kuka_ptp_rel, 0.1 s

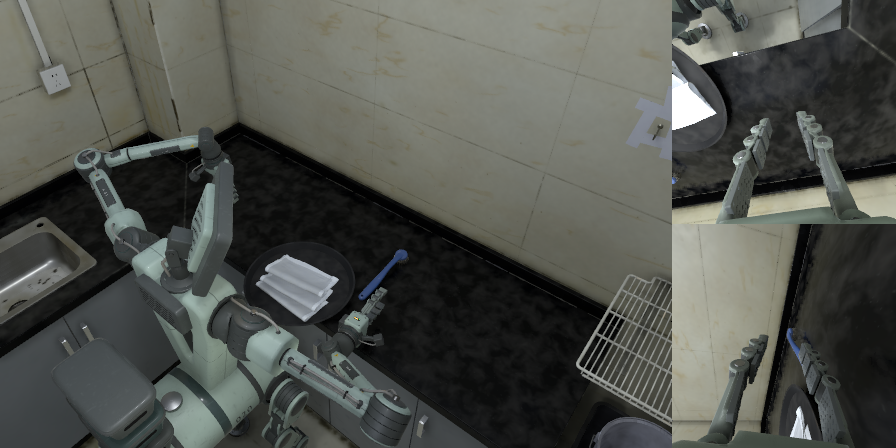R joints 68 84 -118 137 -53 -59 32, 500 -276 809, 99 12 -12, -12 2 -99, 49. L joints 127 76 -114 118 -83 89 -139, 475 342 904, 17 0 -98, 0 100 0, 40. Torso joints 285. Camera -326 -827 2027, 56 48 -68, 65 -76 -1

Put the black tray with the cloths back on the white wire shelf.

R: PTP_REL {A1 -2.73, A2 0.05, A3 -1.54, A4 0.07, A5 -8.72, A6 -0.54, A7 2.64}
R: GRIP(49.2)
L: GRIP(40.6)
